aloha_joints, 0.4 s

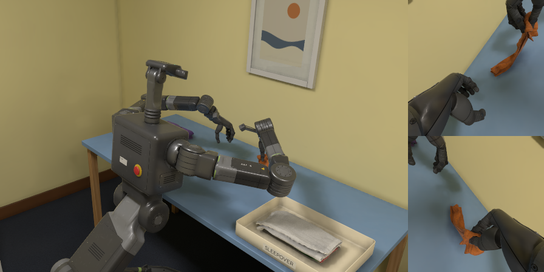R joints 81 52 -63 111 -115 73 -148, 533 -188 925, 3 1 -100, 92 39 3, 2, tips 15 36 126, 22 52 126, 4 54 126, -13 47 121, -28 49 109. L joints 95 36 -81 106 64 -72 47, 536 69 923, 0 1 -100, -91 42 0, 44, tips 15 -17 124, 21 -76 125, 4 -76 125, -13 -76 122, -28 -79 110. Torso joints 209. Base. Camera -794 -1153 1721, 64 66 -40, 73 -69 3
[1.662, 0.630, -1.413, 1.847, 1.116, -1.256, 0.820, 0.46, 0.015, -0.017, 0.124, 0.021, -0.076, 0.125, 0.004, -0.076, 0.125, -0.013, -0.076, 0.122, -0.028, -0.079, 0.110, 1.421, 0.916, -1.103, 1.932, -2.000, 1.280, -2.580, 0.02, 0.015, 0.036, 0.126, 0.022, 0.052, 0.126, 0.004, 0.054, 0.126, -0.013, 0.047, 0.121, -0.028, 0.049, 0.109, 0.209, 0.000, 0.000, 0.000]

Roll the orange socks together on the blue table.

[1.662, 0.630, -1.413, 1.847, 1.116, -1.256, 0.820, 0.46, 0.015, -0.017, 0.124, 0.021, -0.076, 0.126, 0.004, -0.076, 0.125, -0.013, -0.076, 0.121, -0.028, -0.079, 0.109, 1.509, 0.848, -1.078, 1.892, -1.991, 1.355, -2.538, 0.00, 0.020, 0.074, 0.108, 0.019, 0.033, 0.118, 0.005, 0.043, 0.121, -0.013, 0.047, 0.121, -0.028, 0.050, 0.109, 0.209, 0.000, 0.000, 0.000]
